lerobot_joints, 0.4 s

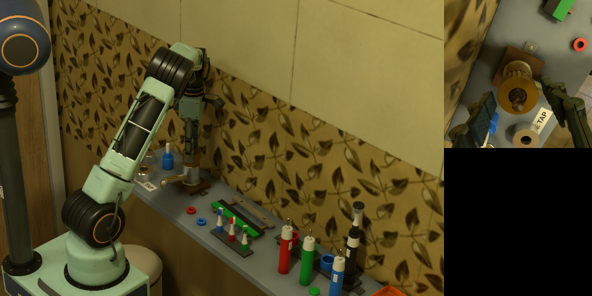R joints 4 36 38 85 -23 67 -87, 533 204 126, -1 1 -100, -81 -58 0, 66. Torso joints 286. Base. Camera -740 -1078 1181, 64 58 -50, 69 -73 3
{"j1.pos": 3.9, "j2.pos": 36.2, "j3.pos": 38.3, "j4.pos": 85.4, "j5.pos": -23.0, "j6.pos": 66.7, "j7.pos": -87.3, "grip.pos": 48, "t1.pos": 286.4, "forward.pos": 0.0, "left.pos": 0.0, "turn_left.pos": 0.0}

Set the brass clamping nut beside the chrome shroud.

{"j1.pos": -3.6, "j2.pos": 33.4, "j3.pos": 26.4, "j4.pos": 85.7, "j5.pos": -15.1, "j6.pos": 64.6, "j7.pos": -41.2, "grip.pos": 48, "t1.pos": 286.4, "forward.pos": 0.0, "left.pos": 0.0, "turn_left.pos": 0.0}
